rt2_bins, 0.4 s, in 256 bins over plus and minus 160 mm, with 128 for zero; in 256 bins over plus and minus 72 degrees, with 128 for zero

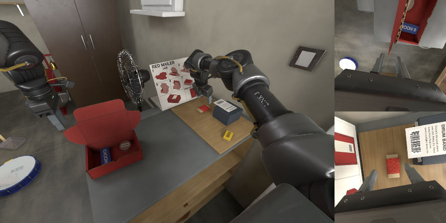R 664 -561 957, 8 -40 -91, -98 -20 0, 76. L 629 150 1075, 0 -3 -100, -100 1 0, 32. Base. Camera 127 -39 1416, 71 -35 -62, -44 -90 0

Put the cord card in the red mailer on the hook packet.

0 126 128 93 128 127 123 78 128 128 128 128 128 128 181 128 128 128
